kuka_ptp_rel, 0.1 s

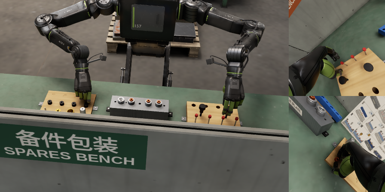R joints 52 67 -64 122 49 -61 43, 451 -242 807, 0 0 -100, 96 26 0, 12, tips 18 28 106, 18 65 107, 6 44 74, -10 40 66, -22 39 59. L joints 88 64 -79 92 71 -67 31, 570 363 939, 0 0 -100, -100 -1 0, 37, tips 15 -21 124, 24 -73 125, 6 -72 125, -10 -40 66, -21 -39 59. Torso joints 334. Base. Camera 1545 74 1869, -73 -3 -68, -8 100 4

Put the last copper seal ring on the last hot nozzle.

R: GRIP(4.8)
L: GRIP(36.3)
